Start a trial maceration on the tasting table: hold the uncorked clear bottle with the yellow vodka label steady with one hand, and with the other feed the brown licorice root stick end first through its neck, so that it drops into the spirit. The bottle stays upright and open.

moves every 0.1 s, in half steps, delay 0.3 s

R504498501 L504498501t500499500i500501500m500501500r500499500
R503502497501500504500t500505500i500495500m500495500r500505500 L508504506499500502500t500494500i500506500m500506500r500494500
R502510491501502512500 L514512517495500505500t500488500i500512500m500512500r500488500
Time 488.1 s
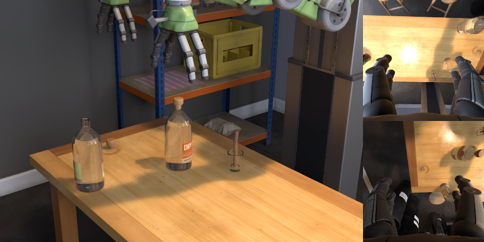C523 R447603664500600500560500420126t518426647i518574647m482574647r482426647e516568686 L496597552500600500440500580126t518574647i518426647m482426647r482574647e561556589

R503518485499502521500 L523520527492500508500t500489500i500512500m500512500r500488500
R504520483499502529500t500500501i500499500m500499500r500501500 L531526536490498511500t500491500i500511500m500511500r500489500
R506524480500504533500t500508502i500487503m500487503r500513503 L535532543491498513500t500494500i500511500m500511500r500489500
R507528478500504535500t500501500i500499500m500499500r500502500e543574498 L536536547489500515500t500495500i500511500m500511500r500489500e528534522
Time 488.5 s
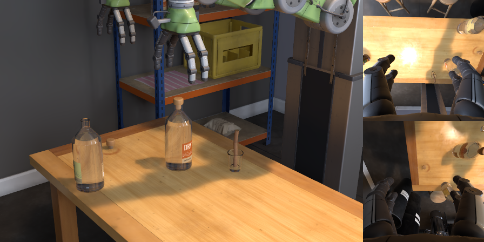C523 R447605662492600500559505419122t518431647i518569647m482569647r482431647e519574685 L498600555497600497440501580110t518563647i518437647m482437647r482563647e565562592

R505528476499504537500t500504501i500493502m500493502r500507502 L536538547489500513500t500495500i500511500m500511500r500489500
R501528477497502538500t500511502i500482502m500482502r500518502 L538540548487498515500t500493500i500511500m500511500r500489500
R501526477495502538500t500501500i500499500m500499500r500501500 L538540548487498515500t500492500i500511500m500511500r500489500
R503528477495502538500t500506500i500492500m500492500r500508500 L536542549489498513500t500491500i500512500m500512500r500488500
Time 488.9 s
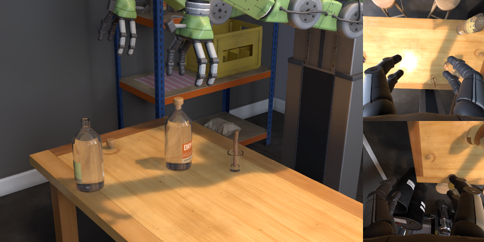C523 R447611658467594501554519418114t518434648i518563648m482563648r482437648e528591685 L504607564487598488439501579090t518556647i518450647m482450647r482550647e578574602

R503530477492502537500t500492497i500514497m500514497r500486497 L536540549489500513500t500491500i500512500m500512500r500488500
R501530477492500537500i500511497m500511497 L538540546489500513500t500491500i500511500m500511500r500489500
R500532475492500537500 L538538546489498513500t500492500i500505500m500505500r500495500
R502534475490500537500 L536538547489498513500t500490500i500504500m500504500r500496500
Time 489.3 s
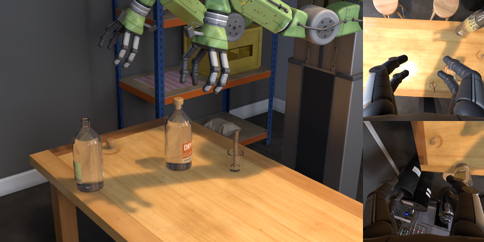C523 R446617653445584498547529416099t518440649i518555649m482555649r482445649e536602687 L511615573477595480438502579070t518547647i518461647m482461647r482539647e590584609

R500536473488498538500r500498499 L534540547489500513500t500499499i500503499m500503499r500497499
R499540471486496536500 L536540547489500515500t500490498i500517496m500517496r500483496
R498544467486496534500 L536538547491498514500t500497500i500501500m500501500r500499500
R497550464484494535500 L536538547491498514500t500496501i500497501m500497501r500503501
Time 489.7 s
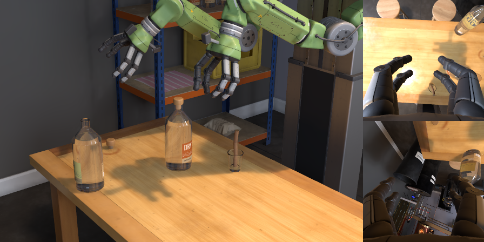C523 R445625647423564493537535414117t518433647i518567647m482567647r482434647e550614694 L519624584466589470437502578050t518535647i518470647m482470647r482530647e610596618

R495556460481490533500 L536540547489500513500t500499501
R495560454480484529500 L536540547489500513500
R495566452479480524500 L534538547489498515500
R492570448477476518500 L534540549489498515500
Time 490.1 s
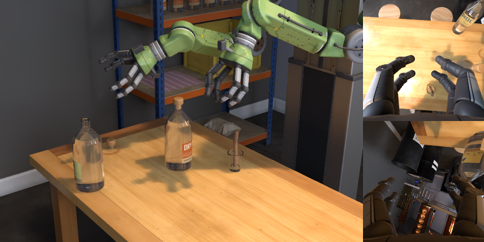C523 R444633640412544485532534412118t518433646i518567647m482567647r482433647e556618699 L525631593458584464437501577043t518532647i518472647m482472647r482528647e623600620

R492570448478472509500 L534540547489500515500
R493568452480468503500 L534540547489500515500
R493556461485470499500 L530534540491500513500
R493540473489476498500e473478480 L524526531492500510500e504536464
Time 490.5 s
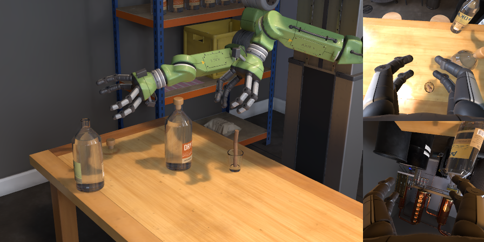C523 R443647628410527465541525412118t518433646i518567646m482567646r482433647e558622700 L532640603450575457436501577044t518530647i518470647m482470647r482530647e637603615

R493528481493482498500e483480488 L519522526494498508500e495534472
R494526483495484497500 L517520527496498507500
R491530478492478494500e468456479 L524526531494498508500e487502470
R495536472491468490500 L530532540491500513500
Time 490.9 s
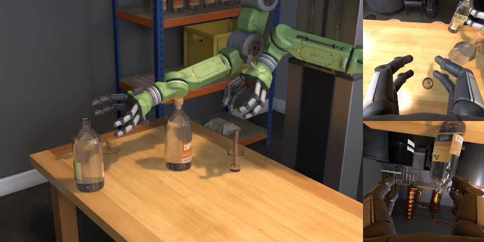C523 R442657620419522446558516420118t518433646i518567646m482567646r482433647e553621697 L538646611443567452436501577044t518530647i518470647m482470647r482530647e642606606

R496550466492462485500 L533538544489500513500
R495538468494466485500 L528534541489500513500
R494530477497474486500 L525530535492500510500
R496522484498480490500 L522524530494500508500
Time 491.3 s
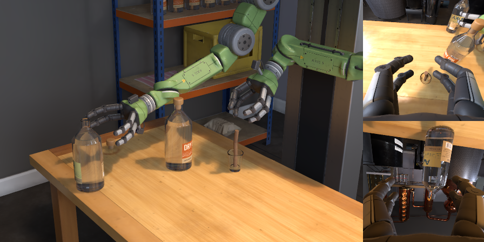C523 R440665613433523429574508433118t518433646i518567646m482567646r482433646e541614690 L544653619438558447435500576044t518530647i518470647m482470647r482530647e636609597

R498514490499486494500 L515516521495498505500
R501506494499492496500 L510508514
R501500498500496498500 L506504507500500500500
hold
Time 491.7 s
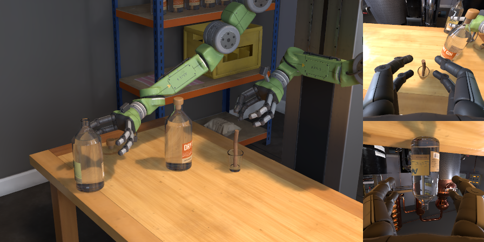C523 R440671609447525419584501445118t518433646i518567646m482567646r482433646e531611687 L548658625434550444435500576044t518530647i518470647m482470647r482530647e629611597

R500498500 L502500500500500500500
L502498500
hold
hold
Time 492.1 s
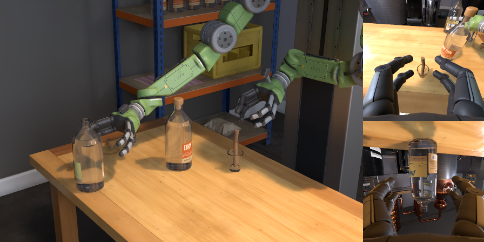C523 R440671608448526418585500447118t518433646i518567646m482567646r482433646e530611686 L549659626434550444435500576044t518530647i518470647m482470647r482530647e628611597

hold
R503496503 L502498501
hold
hold
L502500501
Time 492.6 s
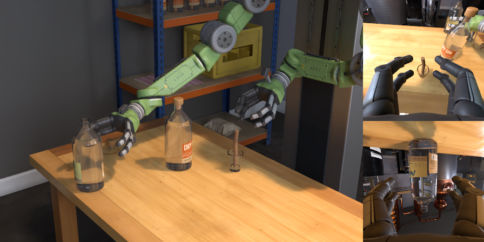C523 R440671608448526418584500446118t518433646i518567646m482567646r482433646e529611686 L549658626434550444435500576044t518530647i518470647m482470647r482530647e628611597

hold
R500500498t500505500i500496500m500496500r500504500 L500500500t500496500i500504500m500504500r500496500
R492502485t500506500i500495500m500495500r500505500 L492506494t500494500i500505500m500505500r500495500
R485506471i500495500m500495500r500505500 L484514483i500505500m500505500r500495500
R478512458i500495500m500495500r500505500 L474522475t500494500i500505500m500505500r500495500
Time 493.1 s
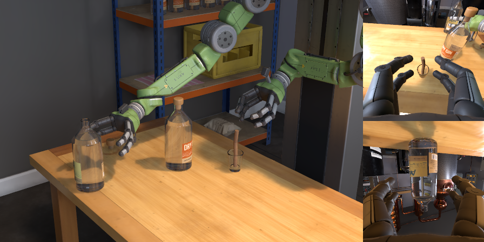C523 R440671608448526418584500446118t518433646i518567646m482567646r482433646e530611686 L549658626434550444435500576044t518530647i518470647m482470647r482530647e628611597

R472516453502498500500t500501500i500495500m500495500r500505500 L469524473t500494500i500505500m500505500r500495500
R473514455t500502500i500495500m500495500r500505500 L471522474t500494500i500505500m500505500r500495500
R479510462t500503500i500495500m500495500r500505500 L476518479t500494500i500505500m500505500r500495500
R486506475t500503500i500495500m500495500r500505500 L485512487t500494500i500505500m500505500r500495500
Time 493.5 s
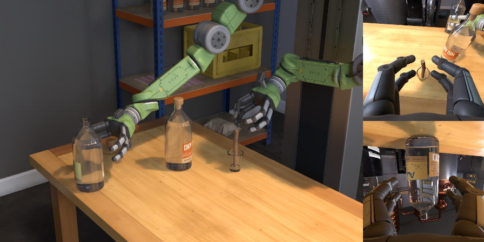C523 R435674600449526418585500447104t518439647i518559647m482559647r482440647e520609679 L543663621435550443434500576029t518522647i518477647m482477647r482523647e631612599

R492502485t500503500i500495500m500495500r500505500 L492506494t500494500i500505500m500505500r500494500
R499500494t500504500i500495500m500495500r500505500 L498502499t500494500i500506500m500506500r500494500
Rt500504500i500495500m500495500r500505500 Lt500494500i500506500m500506500r500494500
Rt500504500i500495500m500495500r500505500 Lt500495500i500506500m500506500r500494500
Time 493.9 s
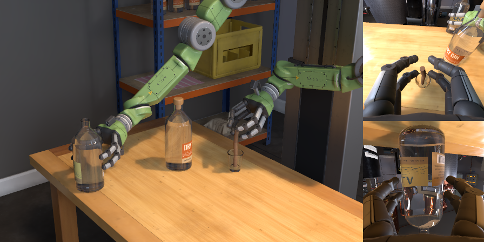C523 R431676594449526418585500447095t518443647i518554646m482554646r482446646e509604672 L539666618435550443435500576016t518514647i518483647m482483647r482517647e633613602

Rt500504500i500495500m500495500r500505500 Lt500494500i500506500m500506500r500494500
Rt500504500i500495500m500495500r500501500 Lt500495500i500506500m500501500r500499500
Rt500504500i500495500m500495500 L502500500i500506500m500500499r500500499
Rt500504500i500499500m500495500 Lt500498498i500504498m500507497r500493497
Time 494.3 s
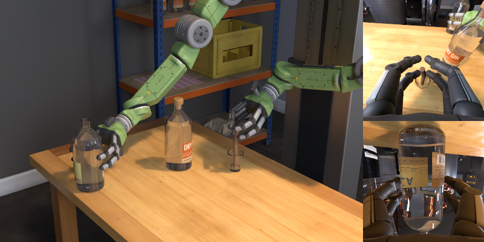C523 R431676594449526418585500447086t518447646i518549646m482549646r482450646e509603671 L539666618434550444435500576004t518508647i518489647m482487647r482513647e633613602

Rt500504500m500499500 Lt500492496i500512494m500516494r500484494
Rt500504500i500492500m500493500r500508500 Lt500497498i500504497m500509497r500491497
Rt500512500i500481498m500482498r500520499 L500494502
Rt500519498i500470495m500471495r500530496 L500480502
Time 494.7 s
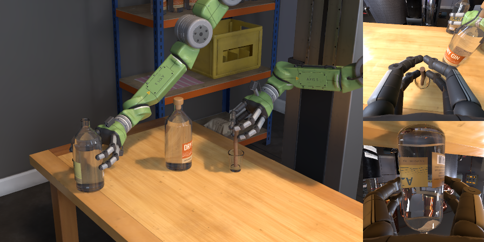C523 R431676594449526418585500447080t518451646i518546646m482545646r482450646e508603671 L539666617434550444435500576000t518506647i518493647m482488647r482512647e633613602

Rt500520498i500470495m500470495r500530496 L502460501
L502436501
L498420500
L487408497
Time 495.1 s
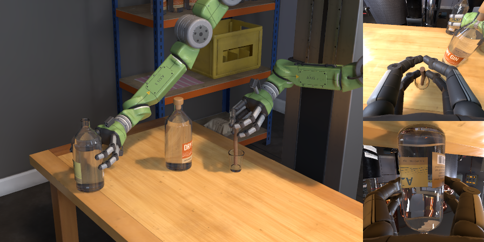C523 R431676594449526418585500447076t518453646i518544646m482544646r482453646e508603671 L539662617434550444435500576000t518505646i518492646m482488647r482512647e634612601

L472404494498500500500
L450410489
L433420487499502502500
L420430484
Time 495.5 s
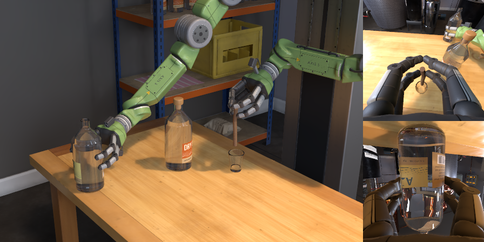C523 R431676593449526418585500447076t518453646i518544646m482543646r482453646e508603671 L536643617434551444435500576000t518505646i518492646m482488647r482512647e635609602

L413440482
L409448481
L407456481498502500500
L403462482i500503498
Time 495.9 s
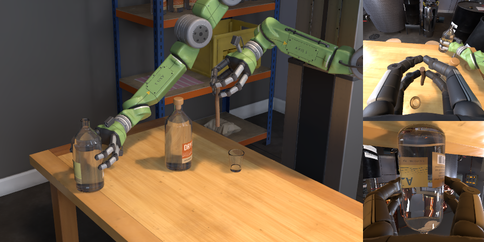C523 R431676593449526418585500447076t518453646i518544646m482543646r482453646e508603671 L521629613434550444436500576000t518505646i518492646m482488647r482512647e631610610

L401466481
L401470481500502502500
L401474481t500498499
L399478481i500504499
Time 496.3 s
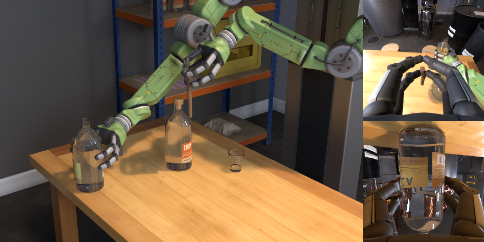C523 R431676593449526418585500447076t518453646i518544646m482543646r482453646e508603671 L498620608434550444436501577000t518505646i518492646m482488647r482512647e610611621

L398480479500504500500
L398484479
L396488479
L396490479502502501500
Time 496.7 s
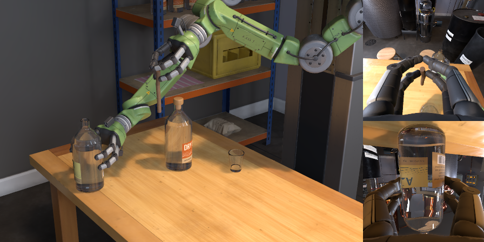C523 R431676593449526418585500447076t518453646i518544646m482543646r482453646e508603671 L478615604433549444436501577000t518505646i518492646m482488647r482512647e595608624

L398492479
L399496481500504502500
L401500481
L414504486
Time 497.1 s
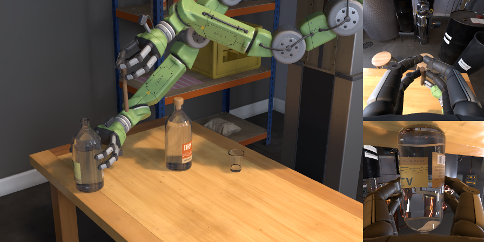C523 R430676593449526418585500447076t518453646i518544646m482543646r482453646e508603671 L456612599433550445437501578000t518505646i518492646m482488647r482512647e575601624

L434506489
L455504494
L474500496
L489502498
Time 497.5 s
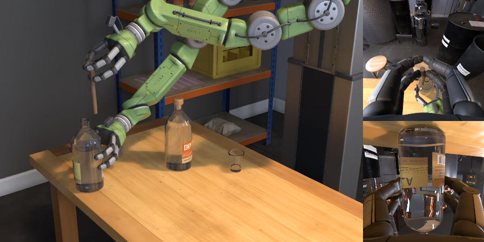C523 R430676593449526418585500447076t518453646i518544646m482543646r482453646e508603671 L435612594432549446438501578000t518505646i518492646m482488647r482512647e557591623

L500506500
L504506501
L504504501
L502504501
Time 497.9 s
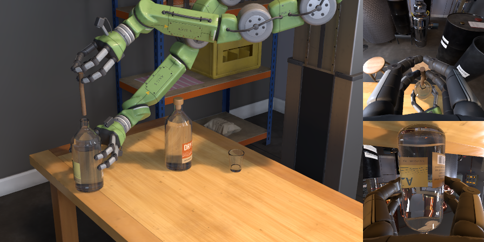C523 R430676593449526418585500447076t518453646i518544646m482543646r482453646e508603671 L430613593432549446438500579000t518505646i518492646m482488647r482512647e550586623

hold
L504500501
hold
hold
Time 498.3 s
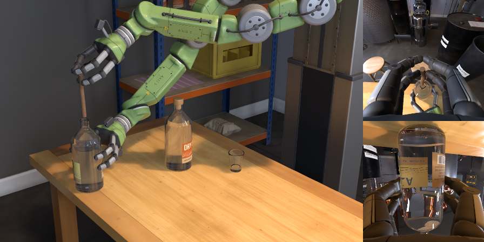C523 R430676593449526418585500447076t518453646i518544646m482543646r482453646e508603671 L430615593431549446439500579000t518505646i518492646m482488647r482512647e550586623

hold
hold
hold
L506498499
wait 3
L502500501
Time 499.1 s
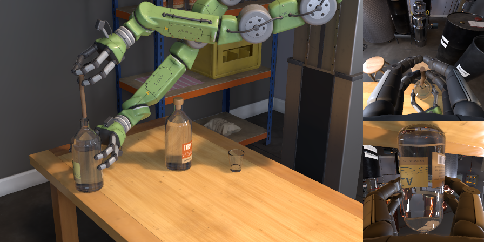C523 R430676593449526418585500447076t518453646i518544646m482543646r482453646e508603671 L430615593431549446439500579000t518505646i518492646m482488647r482512647e551586623

hold
L502502501
L502504501
L504506501
L504506501
L504508501
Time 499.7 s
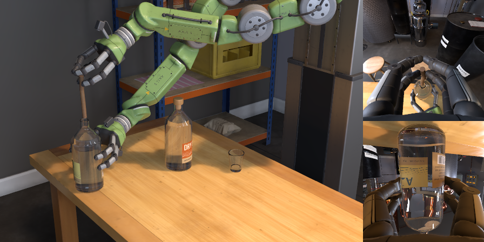C523 R430676593449526418585500447076t518453646i518544646m482543646r482453646e508603671 L430615593431549446439500579000t518505646i518492646m482488647r482512647e550586623

L502512500
L504522499
L504532499
L504538501
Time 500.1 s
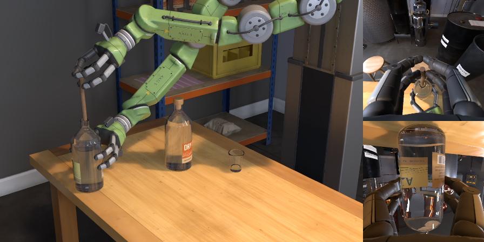C523 R430676593449526418585500447076t518453646i518544646m482543646r482453646e508603671 L430617594431549446439500579000t518505646i518492646m482488647r482512647e550587623

L504538501
L504524501
hold
L504498499
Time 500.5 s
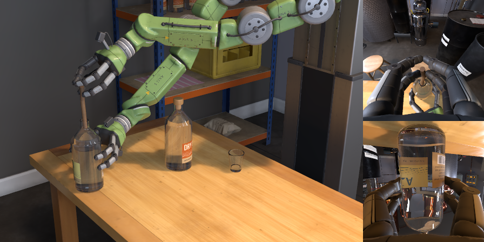C523 R430676593449526418585500447076t518453646i518544646m482543646r482453646e508603671 L430624594431549446438500579000t518505646i518492646m482488647r482512647e550588623

hold
L504500499t500499499
L504510501t500506500i500496500m500501499r500499499
L504520501t500519501i500484501m500488500r500512500
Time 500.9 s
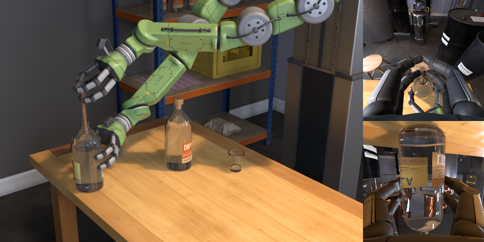C523 R430676593449526418585500447076t518453646i518544646m482543646r482453646e508603671 L430627594431549446439500579000t518505646i518492646m482488647r482512647e550588623

L504522499t500525501i500476501m500480500r500520500
Rt500522498i500468494m500469494r500532495 L504516499t500521500i500479500m500480499r500520499
L504506499m500487499r500513499
hold
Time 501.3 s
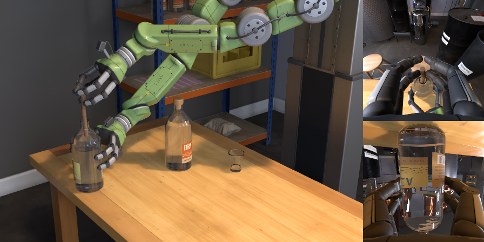C523 R430676593449526418585500447076t518453646i518544646m482543646r482453646e508603671 L430630594431549446439500579016t518517647i518484647m482483647r482517647e550588623

L504498501m500498500r500502500
hold
hold
hold
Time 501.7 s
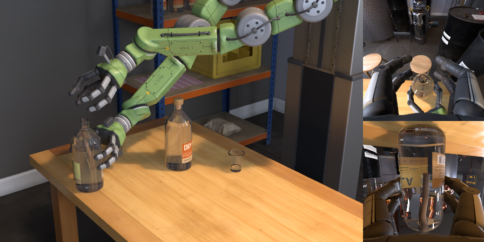C523 R430676593449526418585500447075t518453646i518544646m482543646r482453646e508603671 L430632594431549446439500579048t518532646i518468646m482467646r482533646e549588623

hold
hold
hold
Rt500520498i500471495m500471495r500529496 L514486509t500505500i500495500m500496500r500504500
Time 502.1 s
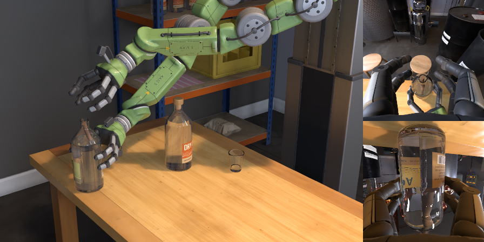C523 R430676593449526418585500447075t518453646i518544646m482543646r482453646e508603671 L430632594431549446439500579049t518533646i518467646m482467646r482533647e549588623

R508498506t500506502i500488501m500488501r500513501 L527472518t500511500i500489500m500490500r500510500
R511498514t500490502i500512502m500513502r500490502 L539460528t500515500i500484500m500485500r500515500
R518496523t500479500i500524500m500525500r500478500e532520523 L547452534t500516500i500484500m500484500r500516500
R530494538t500478498i500526498m500527498r500476498 L552446537500500500500
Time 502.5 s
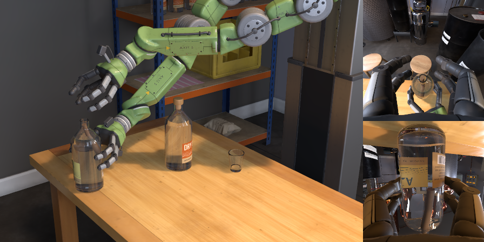C523 R430676593449526418585500447076t518453646i518544646m482543646r482453646e509603671 L431631595431549447439500579054t518535646i518465646m482465646r482535647e553591624

R535486551t500486498i500517498m500517498r500484498 L552444539i500494500
R547490567t500496499i500505499m500505499r500495499 L550450535r500503500
R551486574 L542454531
R549490575r500501500 L532466521m500499500
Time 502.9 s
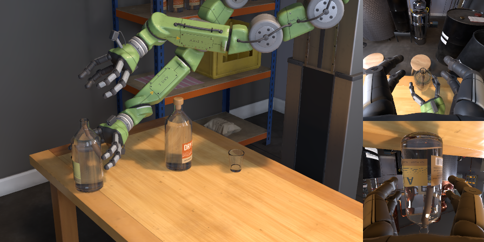C523 R433676598449526418585500447113t518435647i518564648m482564648r482435648e516607677 L439622601431549447439500579086t518551647i518450647m482450647r482550647e560594626

R542490566r500501500 L522476515
R533492552 L512488507e501508504
R525496535
R514498517 L502498500
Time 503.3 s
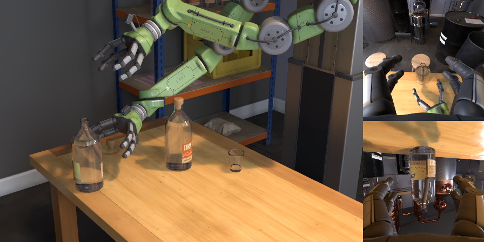C523 R444674615449527418585500447123t518431646i518569647m482569647r482431647e537614691 L449612608431549447439500579090t518553647i518447647m482447647r482553647e567596628

hold
hold
L504498499
hold
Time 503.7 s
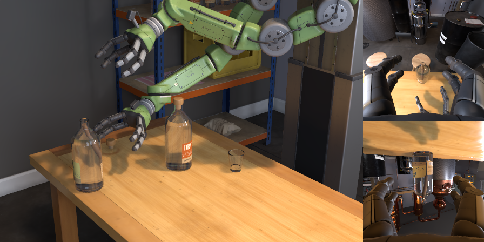C523 R448673621449527418585500447122t518431646i518569647m482569647r482431647e541614693 L449611609431549447439500579090t518553647i518447647m482447647r482553647e567597628

hold
hold
hold
R504498499
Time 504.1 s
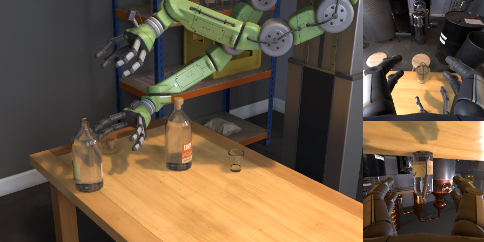C523 R448673621449526418585500447122t518431646i518569647m482569647r482431647e541614693 L449611609431549447439500579090t518553647i518447647m482447647r482553647e567597628

hold
hold
hold
hold
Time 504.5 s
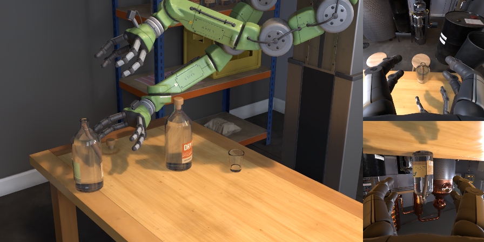C523 R448673621449526418585500447122t518431646i518569647m482569647r482431647e542614693 L449611609431549447439500579090t518553647i518447647m482447647r482553647e567597628

hold
hold
hold
hold
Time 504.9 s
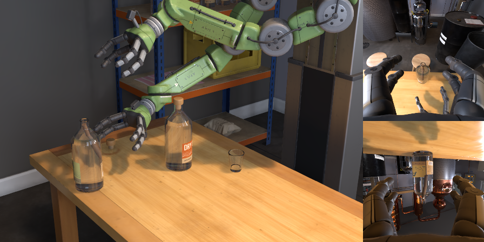C523 R448673621449526418585500447122t518431646i518569647m482569647r482431647e542614693 L449611609431549447439500579090t518553647i518447647m482447647r482553647e567597628

hold
hold
hold
hold
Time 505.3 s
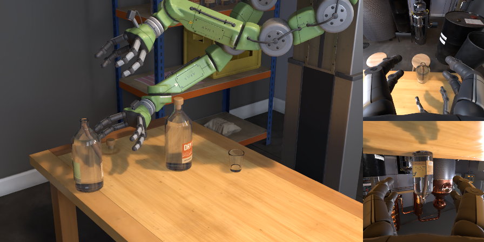C523 R448673621449526418585500447122t518431646i518569647m482569647r482431647e542614693 L449611609431549447439500579090t518553647i518447647m482447647r482553647e567597628

hold
hold
hold
hold
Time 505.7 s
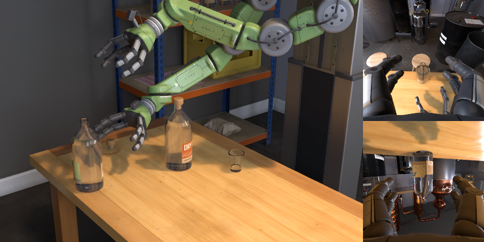C523 R448673621449526418585500447122t518431646i518569647m482569647r482431647e542614693 L449611609431549447439500579090t518553647i518447647m482447647r482553647e567597628

hold
hold
hold
hold
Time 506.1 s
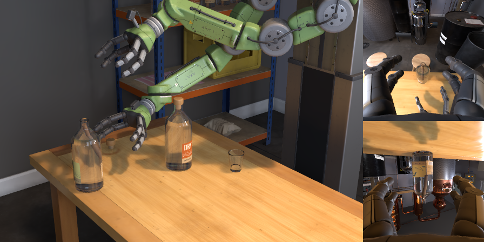C523 R448673621449526418585500447122t518431646i518569647m482569647r482431647e542614693 L449611609431549447439500579090t518553647i518447647m482447647r482553647e567597628

done
